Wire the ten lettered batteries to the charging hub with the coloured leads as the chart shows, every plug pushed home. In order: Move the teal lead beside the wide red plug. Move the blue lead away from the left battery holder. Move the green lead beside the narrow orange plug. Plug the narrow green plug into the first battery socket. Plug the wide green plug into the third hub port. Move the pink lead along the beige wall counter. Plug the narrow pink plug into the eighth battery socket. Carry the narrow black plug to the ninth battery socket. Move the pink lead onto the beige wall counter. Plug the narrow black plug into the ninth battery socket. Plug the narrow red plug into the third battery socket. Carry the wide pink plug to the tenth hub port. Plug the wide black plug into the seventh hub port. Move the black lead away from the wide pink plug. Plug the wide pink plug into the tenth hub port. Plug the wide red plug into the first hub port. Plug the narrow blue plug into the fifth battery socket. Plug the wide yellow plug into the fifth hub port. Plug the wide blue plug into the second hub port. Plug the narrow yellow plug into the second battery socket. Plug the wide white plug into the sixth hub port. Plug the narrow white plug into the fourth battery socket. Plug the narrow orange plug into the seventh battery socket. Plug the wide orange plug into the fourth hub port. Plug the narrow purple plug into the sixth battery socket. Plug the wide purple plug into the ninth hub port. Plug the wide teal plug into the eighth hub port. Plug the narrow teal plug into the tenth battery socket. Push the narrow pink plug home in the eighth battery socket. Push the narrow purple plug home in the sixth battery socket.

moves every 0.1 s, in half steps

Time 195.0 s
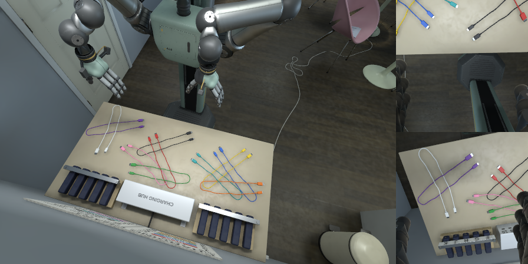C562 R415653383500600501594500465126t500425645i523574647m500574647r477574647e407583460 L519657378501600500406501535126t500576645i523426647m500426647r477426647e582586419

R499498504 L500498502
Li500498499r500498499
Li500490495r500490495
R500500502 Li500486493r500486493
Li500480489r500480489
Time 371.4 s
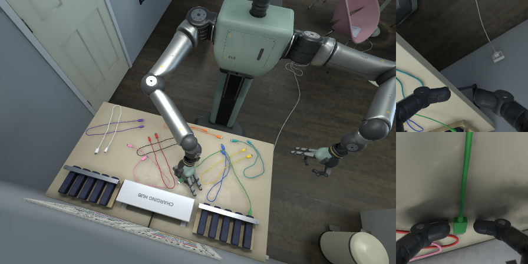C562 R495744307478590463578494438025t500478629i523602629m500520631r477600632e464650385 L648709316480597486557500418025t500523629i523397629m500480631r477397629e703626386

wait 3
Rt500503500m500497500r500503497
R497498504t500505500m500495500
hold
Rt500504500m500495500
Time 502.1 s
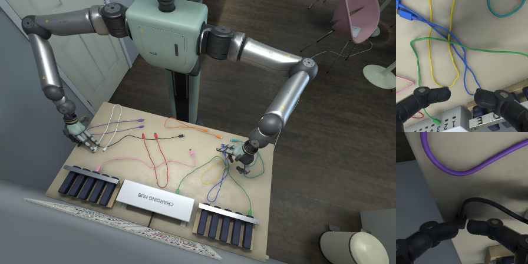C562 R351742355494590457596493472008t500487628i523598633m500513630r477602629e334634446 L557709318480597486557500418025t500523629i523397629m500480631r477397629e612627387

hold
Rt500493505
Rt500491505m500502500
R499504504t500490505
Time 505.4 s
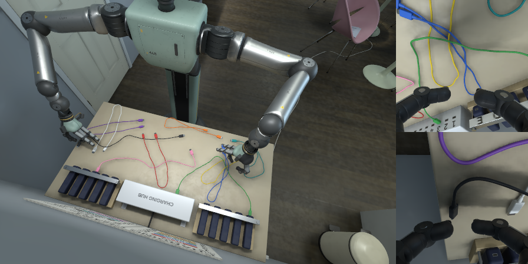C562 R352737355504590457599490489018t500482629i523601630m500517630r477602629e333631449 L556709318480597486557500418025t500523629i523397629m500480631r477397629e612626387

R506522499t500503498i500500499m500494497r500499501
R500518502t500499500i500501499m500499500r500501500
R495512503t500499499m500498499
R493506505t500504498i500501499m500490496r500497502
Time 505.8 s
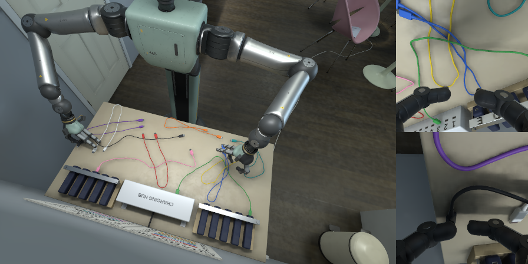C562 R352740355504590456599491489012t500485627i523599632m500514630r477603629e333633447 L556709318480597486557500418025t500523629i523397629m500480631r477397629e612626387

R491506507t500509496i500497502m500483490r500494505
R489506506i500494505m500485492r500492507
R491504505t500497504i500504496m500508505r500503498
R495502505i500505496r500508493
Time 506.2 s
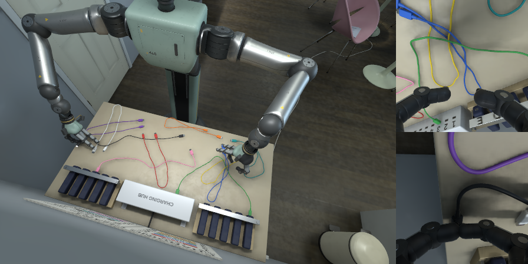C562 R350741355504590457599490489000t500489625i523594636m500504625r477595636e333633448 L556709318480597486557500418025t500523629i523397629m500480631r477397629e612626387

R497500504t500495503r500508493
Rt500497501i500504497
Ri500504496
Ri500504496m500501500
hold
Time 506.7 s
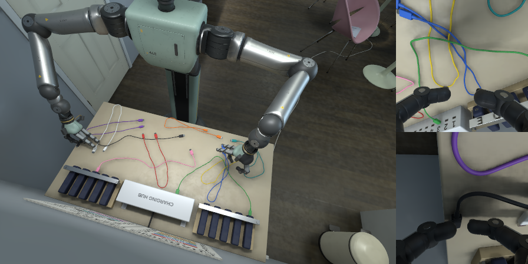C562 R350742356504590457599490489012t500484628i523599632m500514631r477603629e333633448 L556709318480597486557500418025t500523629i523397629m500480631r477397629e612626387

hold
R495498503
R491498505
R491504505
R495510503
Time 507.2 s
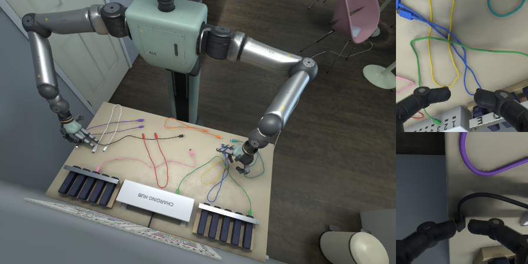C562 R348742356504590457599490489012t500484629i523599632m500514631r477603629e333633449 L556709318480597486557500418025t500523629i523397629m500480631r477397629e612626387

R498508502
hold
Ri500504496
Ri500505495
